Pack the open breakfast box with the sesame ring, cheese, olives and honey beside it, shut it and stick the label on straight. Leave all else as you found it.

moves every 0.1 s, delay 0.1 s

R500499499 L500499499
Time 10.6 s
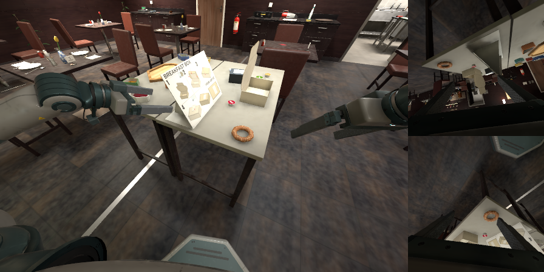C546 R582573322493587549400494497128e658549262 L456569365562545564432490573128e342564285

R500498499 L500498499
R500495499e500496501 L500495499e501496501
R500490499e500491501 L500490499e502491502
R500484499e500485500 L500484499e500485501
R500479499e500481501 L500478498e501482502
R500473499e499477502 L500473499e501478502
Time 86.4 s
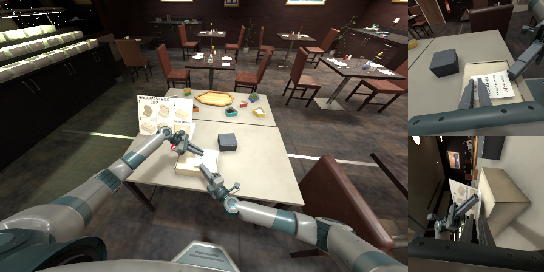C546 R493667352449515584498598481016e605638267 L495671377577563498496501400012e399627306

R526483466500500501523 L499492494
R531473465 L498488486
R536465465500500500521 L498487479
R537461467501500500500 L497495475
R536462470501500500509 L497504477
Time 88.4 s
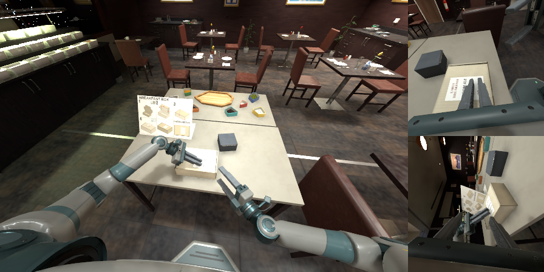C546 R516648330449515585497598481080e631625251 L493671359577564497496501400012e388629295

hold
hold
L499504498
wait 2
L499496498
L498488498499500501514
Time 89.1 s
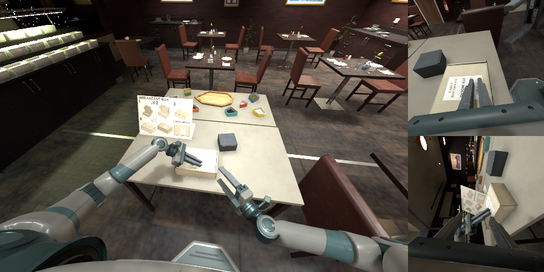C546 R516648330449515585497598481080e631625251 L493672359577563498496501400012e388630294

L493476498
L484466499500499501535
L469463498500497502500
L458465497500496502521
L449468497500496501500
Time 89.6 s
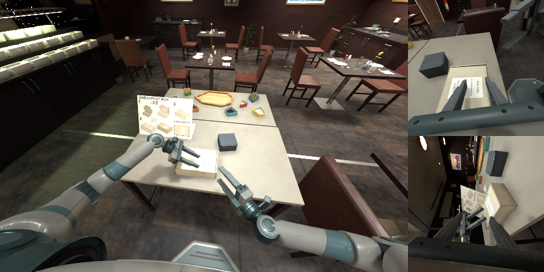C546 R516648330449515585497598481080e631625251 L488663358576565498497500400055e383626294

L446469497500497500504
L445469496
L446469495500501499500
L447472495500502499500
L450476495500504498500
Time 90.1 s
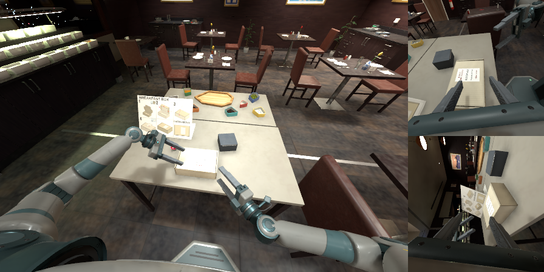C546 R516648330449515585497598481080e631625251 L467650357576565502501501400080e366616287

L458483496500504499500
L468488497500504499500
L482493498500503500500
L492496498
hold
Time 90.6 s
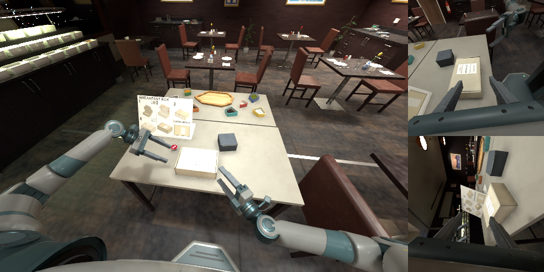C546 R516648330449515585497598481080e632625251 L450644356577564498497501400080e358608283

hold
hold
hold
hold
hold
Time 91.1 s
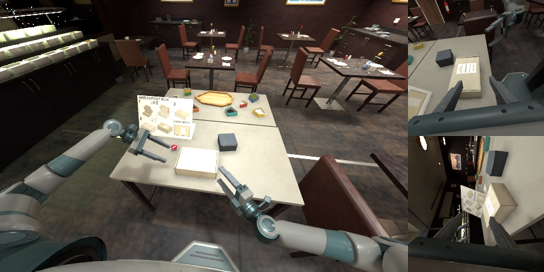C546 R516648330449515585497598481080e631625251 L450643356577564497496501400080e358607283

hold
hold
hold
hold
hold
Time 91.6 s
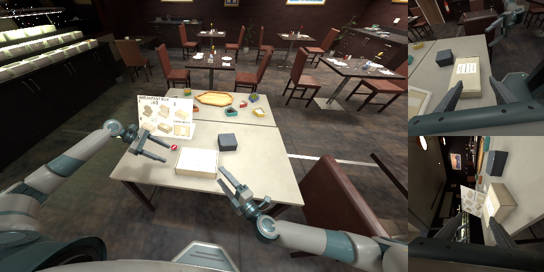C546 R516648330449515585497598481080e631625251 L450643356576564497496501400080e358607283

done
